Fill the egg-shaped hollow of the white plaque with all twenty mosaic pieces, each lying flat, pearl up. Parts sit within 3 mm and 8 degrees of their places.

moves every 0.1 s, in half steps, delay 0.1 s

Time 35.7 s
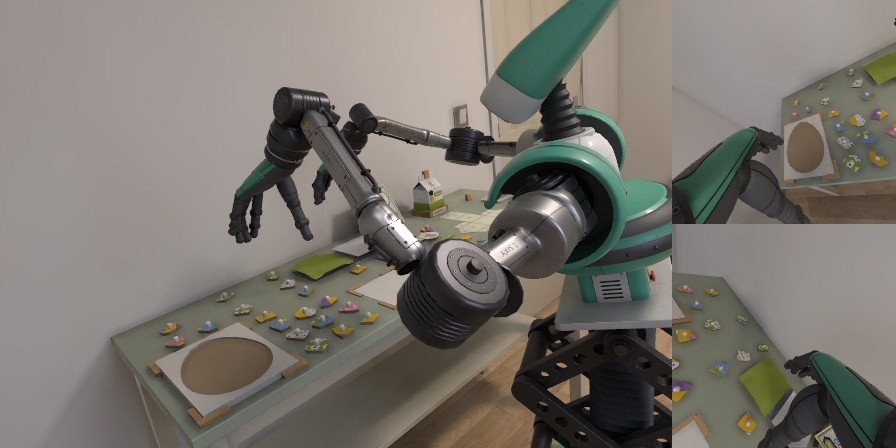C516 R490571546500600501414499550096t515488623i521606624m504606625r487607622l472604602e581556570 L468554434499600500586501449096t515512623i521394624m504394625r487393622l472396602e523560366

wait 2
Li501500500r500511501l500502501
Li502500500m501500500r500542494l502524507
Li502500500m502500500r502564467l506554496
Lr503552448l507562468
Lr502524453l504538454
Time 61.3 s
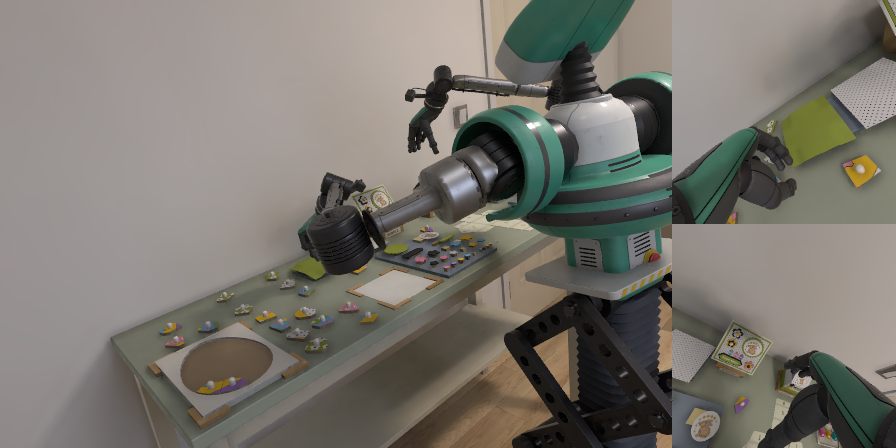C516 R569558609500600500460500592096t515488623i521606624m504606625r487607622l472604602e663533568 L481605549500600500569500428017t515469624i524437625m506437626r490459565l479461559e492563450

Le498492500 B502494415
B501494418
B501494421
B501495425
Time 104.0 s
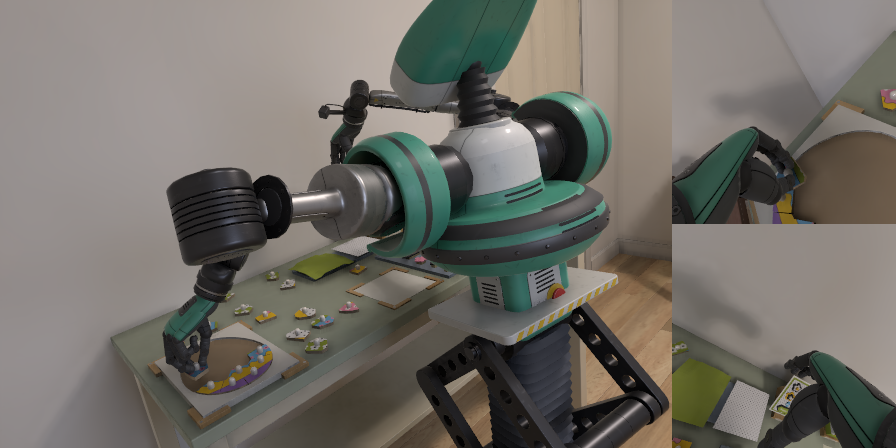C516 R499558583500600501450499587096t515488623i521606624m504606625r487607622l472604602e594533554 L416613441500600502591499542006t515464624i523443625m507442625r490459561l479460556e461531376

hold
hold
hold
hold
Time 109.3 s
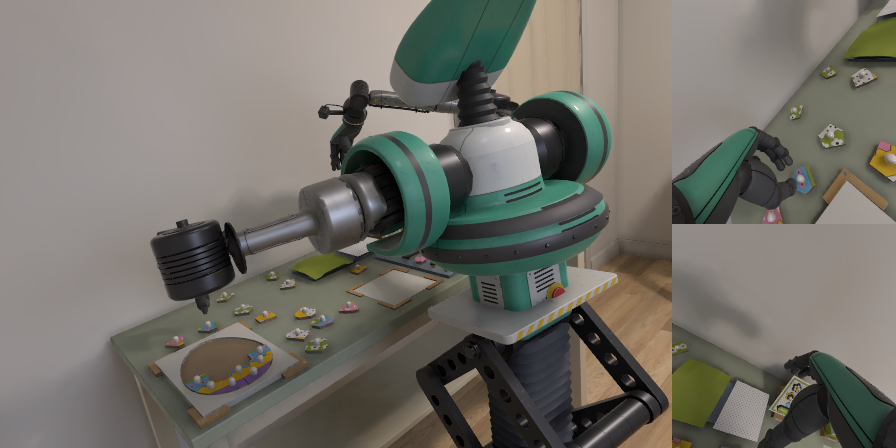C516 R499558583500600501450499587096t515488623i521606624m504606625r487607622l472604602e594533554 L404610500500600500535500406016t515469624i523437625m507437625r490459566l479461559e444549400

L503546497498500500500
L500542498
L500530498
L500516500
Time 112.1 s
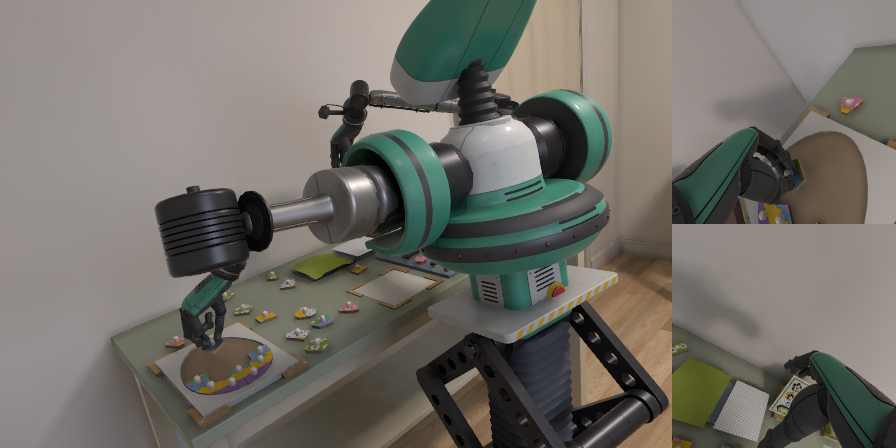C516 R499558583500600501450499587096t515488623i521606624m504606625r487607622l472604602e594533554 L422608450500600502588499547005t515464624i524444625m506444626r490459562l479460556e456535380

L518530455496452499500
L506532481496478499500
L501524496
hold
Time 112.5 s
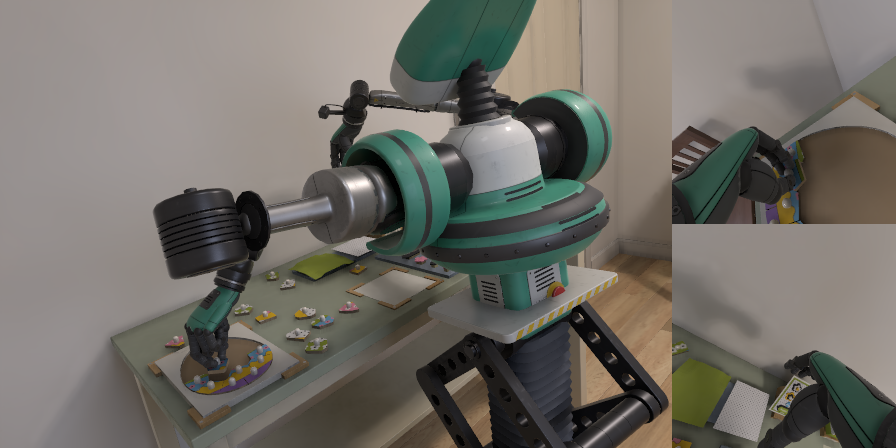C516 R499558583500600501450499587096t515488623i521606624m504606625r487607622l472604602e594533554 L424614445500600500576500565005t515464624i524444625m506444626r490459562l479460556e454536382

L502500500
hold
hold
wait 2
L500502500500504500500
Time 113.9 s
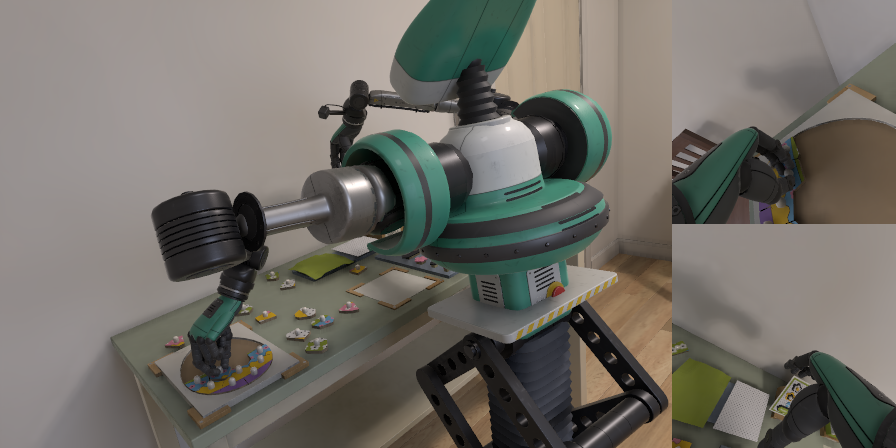C516 R499558583500600501450499587096t515488623i521606624m504606625r487607622l472604602e594533554 L424617444500600499578501562005t515464624i524444625m506444626r490459561l478460555e454537383

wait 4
L498500498500498502500
L497500495
L499502496500498502500
L500502498t499497499m500502499
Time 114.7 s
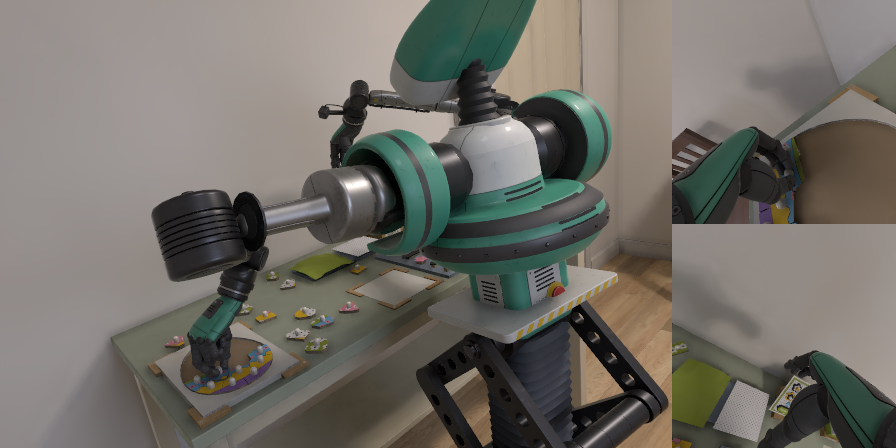C516 R499558583500600501450499587096t515488623i521606624m504606625r487607622l472604602e594533554 L424617444499600499578501563005t515464624i524444625m506444626r490459561l478460555e454537383

Lt500499500i500501500m500501500
Lt500501500i500499500m500499500
L500500500t500501500i500498500m500499500
Lt500502500i500497500m500498500
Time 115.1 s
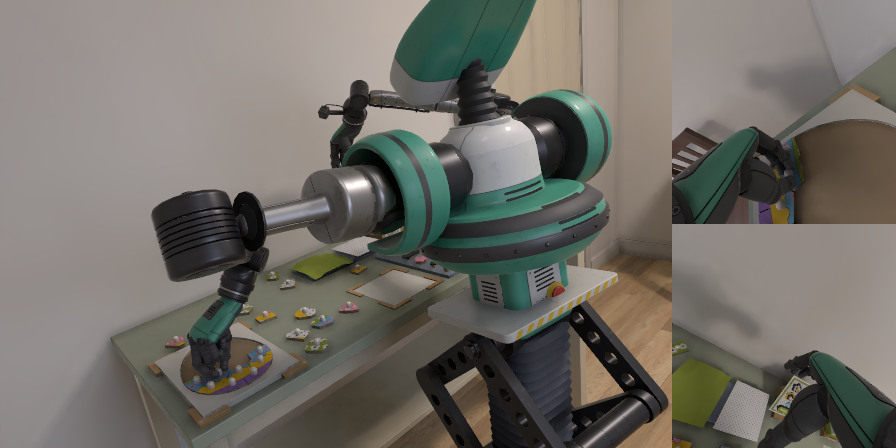C516 R499558583500600501450499587096t515488623i521606624m504606625r487607622l472604602e594533554 L424618444499600499577502563007t515465625i524443625m506443626r490459561l478460555e454537383

Lt500503500i500497500m500497500
Lt500504500i500496500m500494500r500500501l500500501
Lr500500502l500500502
Li500497500m500497499r500501503l500501503
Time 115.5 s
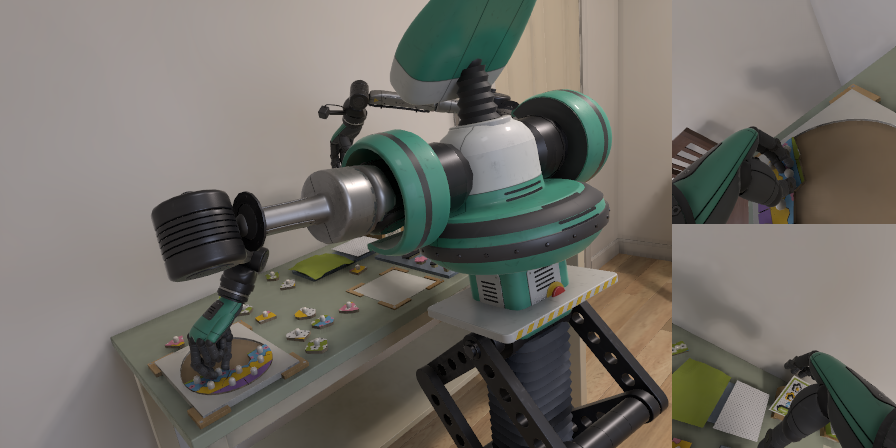C516 R499558583500600501450499587096t515488623i521606624m504606625r487607622l472604602e594533554 L424618444499600499577502563014t515468625i524439625m506438626r490459561l478460555e454537383

Lm500500499r500501503l501501503
L500496500r500501503l501500502
L500478502500504500500r500500502l501500502
L497458512500514500500
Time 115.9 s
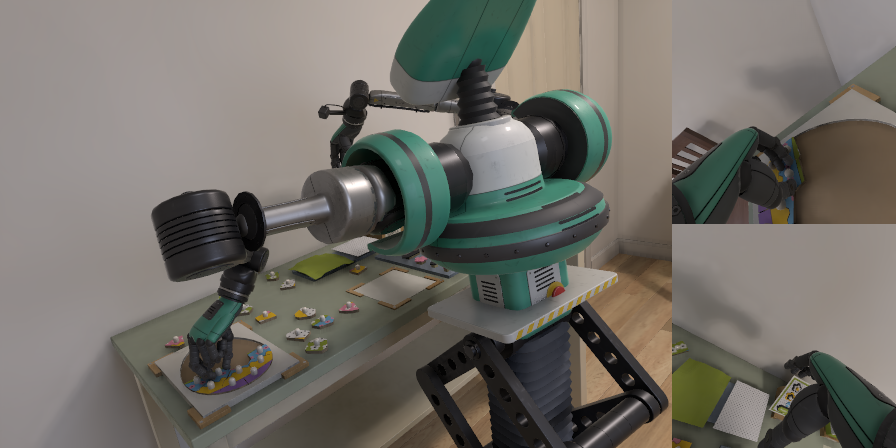C516 R499558583500600501450499587096t515488623i521606624m504606625r487607622l472604602e594533554 L424617444499600499578502563017t515469625i524437625m506437625r490460565l479461559e454536382

L491448549500538498500
L482454592500562498500
L475472621500578498500
L473490633500582500500
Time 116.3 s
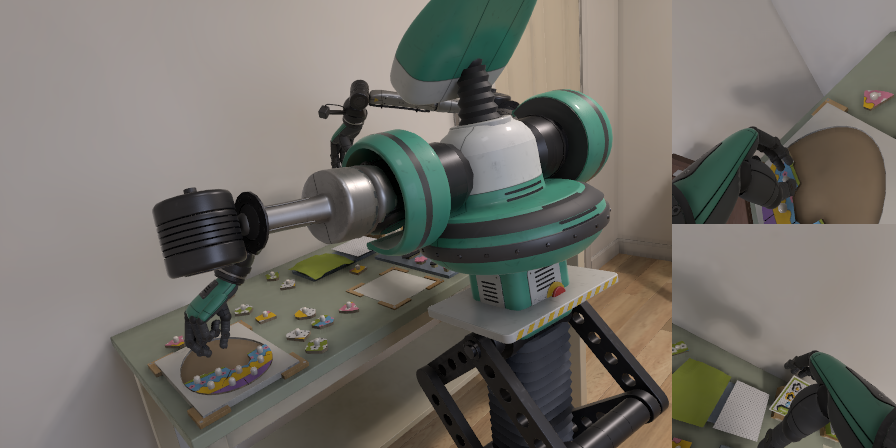C516 R500558583500600501450499587096t515488623i521606624m504606625r487607622l472604602e594533554 L422608456499600499593501536017t515469625i524437625m506437625r490460566l479461560e452538385

L472498637500582500500
L472500637502582500500
L472500635502582498500
L472502635502582498500
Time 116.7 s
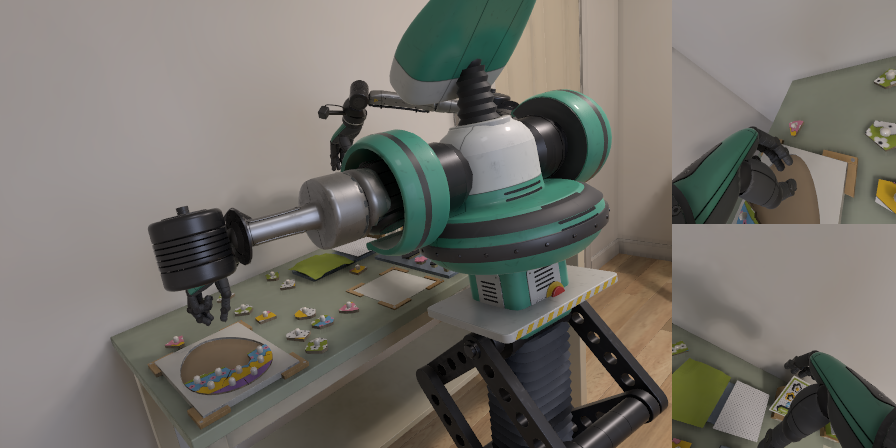C516 R499558583500600501450499587096t515488623i521606624m504606625r487607622l472604602e594533554 L416607484499600499598500479017t515469625i524437625m506437625r490460566l479461560e445546396

L472502635502580500500
L472502635502580500500
L472500637502582498500e479538594
L472500635502582498500
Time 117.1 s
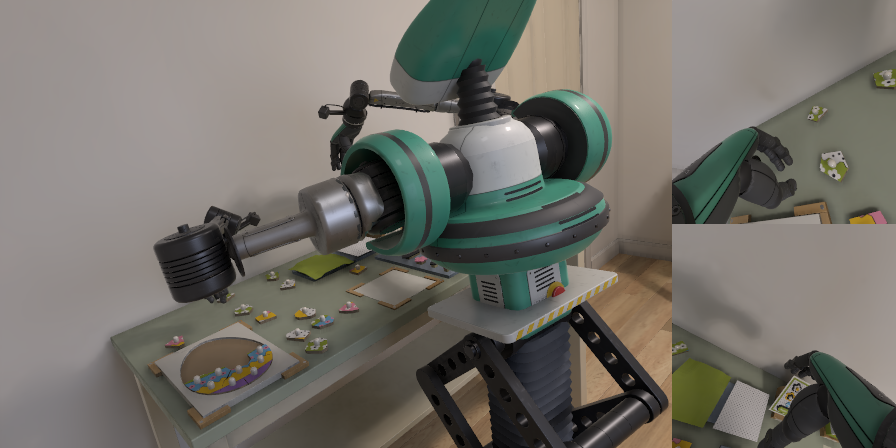C516 R499558583500600501450499587096t515488623i521606624m504606625r487607622l472604602e594533554 L410607512500600498571499430017t515469625i524437625m506437625r490460566l479461560e440555413

L473500629504576501500
L477502614504568501500
L484508580502550500500
L492512547502532500500
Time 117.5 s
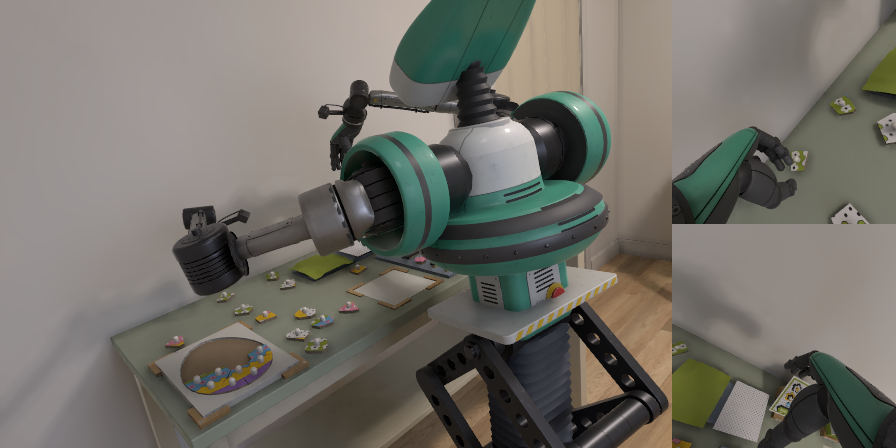C516 R499558583500600501450499587096t515488623i521606624m504606625r487607622l472604602e594533554 L405608536500600499527499404017t515469625i524437625m506437625r490460566l479461560e440561436

L498510520502516502500
L499504506
hold
hold
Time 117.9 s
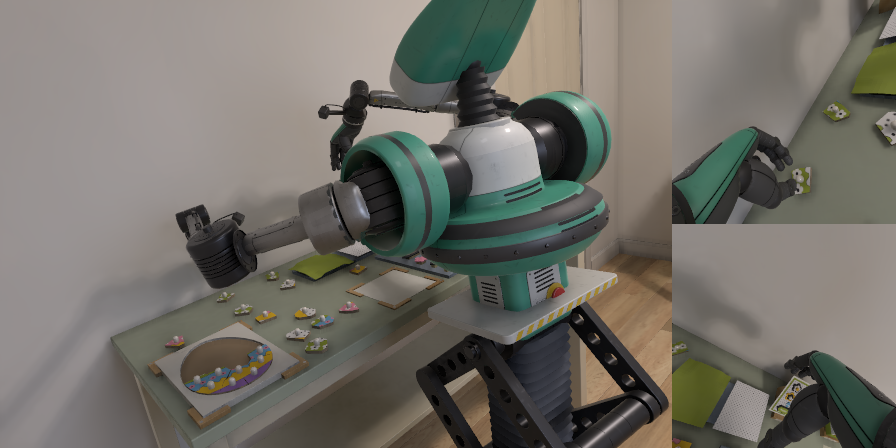C516 R499558583500600501450499587096t515488623i521606624m504606625r487607622l472604602e594533554 L405609540499600500517500401017t515469625i524437625m506437625r490460566l479461560e441561440

hold
hold
hold
L498518498500500498500
L498538498
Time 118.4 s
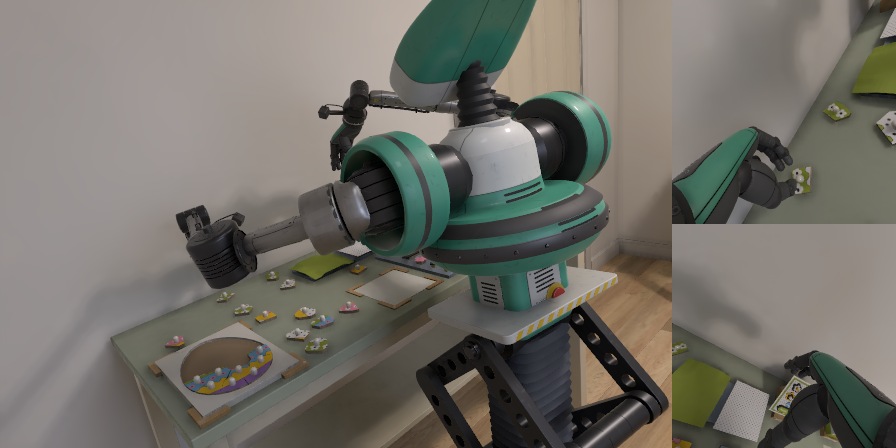C516 R499558583500600501450499587096t515488623i521606624m504606625r487607622l472604602e594533554 L405610540500600500517500402017t515469625i524437625m506437625r490460566l479461560e441562439

L498548500
L498544500
L500530500
L500518500
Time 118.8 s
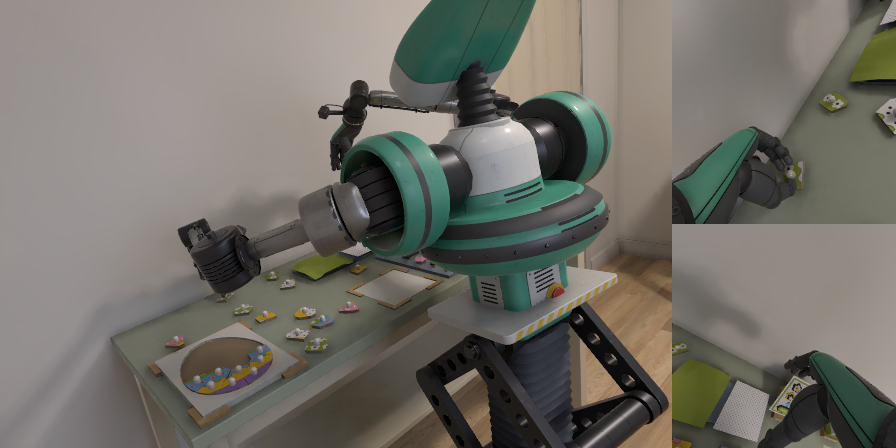C516 R499558583500600501450499587096t515488623i521606624m504606625r487607622l472604602e594533554 L404619540500600500517500402017t515469625i524437625m506437625r490460566l479461560e442565440

hold
Lt500496500i500502500m500502500
Lt500494500i500504500m500505500
hold
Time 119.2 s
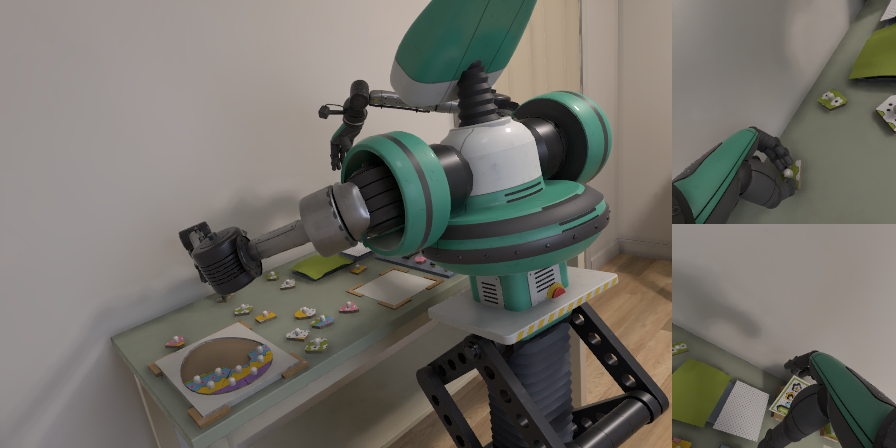C516 R499558583500600501450499587096t515488623i521606624m504606625r487607622l472604602e594533554 L404620540500600500517500402014t515468625i524439625m506439625r490460566l479461560e442565441

Lt500494499i500504500m500505500
Li500504500m500504500
Lt501496499i499500500m500501499
Lt501495499m500501499r500500498l500499498
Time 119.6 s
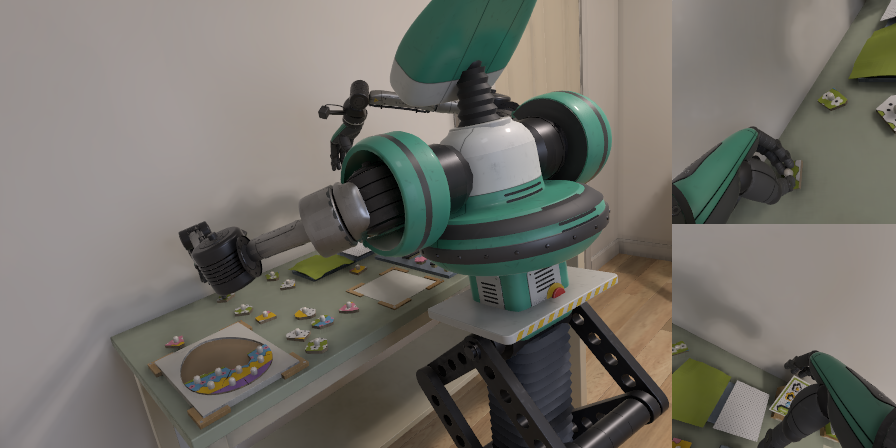C516 R499558583500600501450499587096t515488623i521606624m504606625r487607622l472604602e594533554 L404620540500600500517500402006t515464625i524443625m506443626r490460566l479461560e442565441

L500498498t501494499i500500499m500502499r500500497l500500497
L500492498500498500500t500495499i500501500
L501474496500490500500i500502500r500500497l500500498
L501456486500478500500r500499498
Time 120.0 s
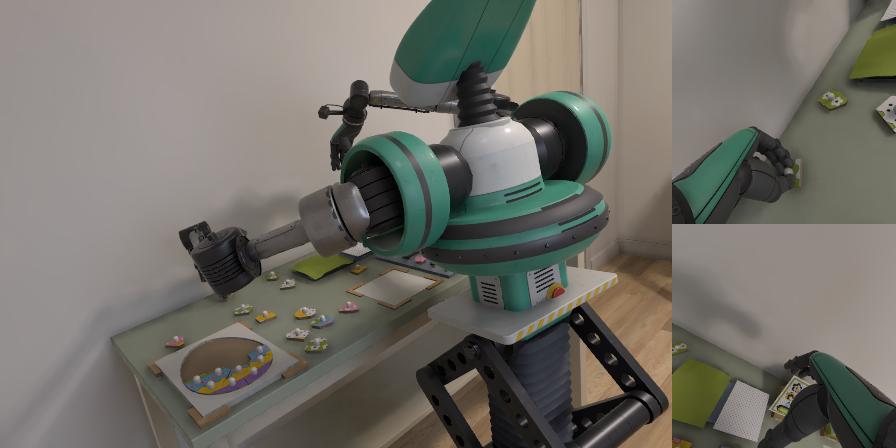C516 R499558583500600501450499587096t515488623i521606624m504606625r487607622l472604602e594533554 L404618540500600500520500402005t515462625i524441625m506442625r490460563l478461557e442565440

L503448451500454500500r500499498l500499498e486468431
L505452411500432500500e486460398
L508464383500418500500e493458386
L510482371500412498500
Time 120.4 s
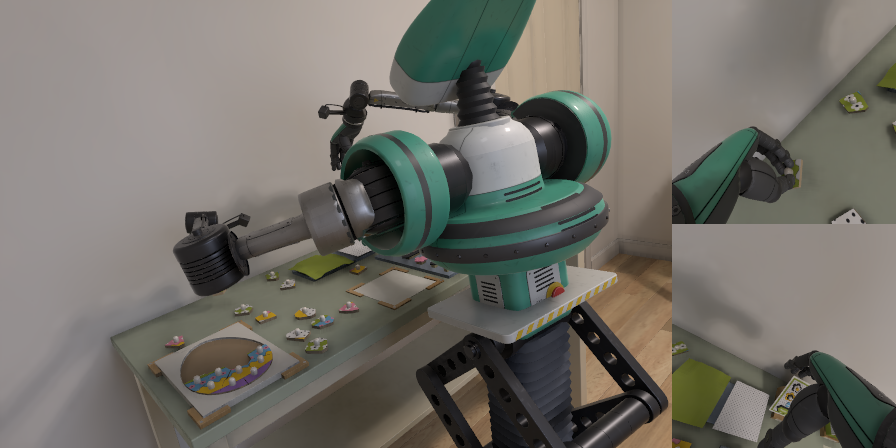C516 R499558583500600501450500586096t515488623i521606624m504606625r487607622l472604602e594533554 L405609525500600500558500419005t515462625i523442625m506442625r490459561l478460555e439557422

L509494367500410498500
L509498365500410500500
L509498365498410500500
L509500365498410498500
